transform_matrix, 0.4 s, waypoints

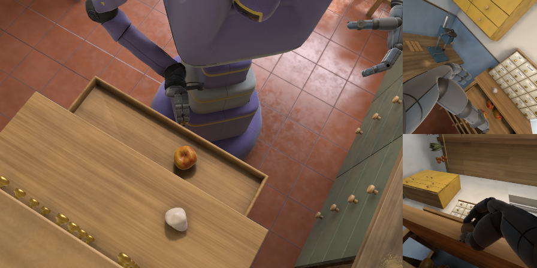R 340 -245 15, 98 -16 -13, 11 -10 99, 16, tips 17 21 105, 26 53 106, 7 53 106. L 412 99 378, 3 -95 -32, -94 -13 32, 83, tips 17 11 104, 26 -92 107, 7 -92 107. Camera 767 -397 1074, -33 17 -93, 25 96 9
right matrix: 0.173 0.111 0.979 0.340 0.981 -0.105 -0.162 -0.245 0.085 0.988 -0.127 0.015; gripper: 0.016; thumb: 0.017 0.021 0.105; index: 0.026 0.053 0.106; middle: 0.007 0.053 0.106
left matrix: 0.342 -0.939 0.025 0.412 -0.293 -0.132 -0.947 0.099 0.893 0.317 -0.321 0.378; gripper: 0.083; thumb: 0.017 0.011 0.104; index: 0.026 -0.092 0.107; middle: 0.007 -0.092 0.107

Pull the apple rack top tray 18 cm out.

right matrix: 0.173 0.111 0.979 0.325 0.982 -0.096 -0.163 -0.232 0.076 0.989 -0.126 0.016; gripper: 0.002; thumb: 0.021 0.058 0.087; index: 0.026 0.030 0.092; middle: 0.007 0.041 0.100
left matrix: 0.341 -0.940 0.025 0.412 -0.293 -0.132 -0.947 0.100 0.893 0.316 -0.320 0.378
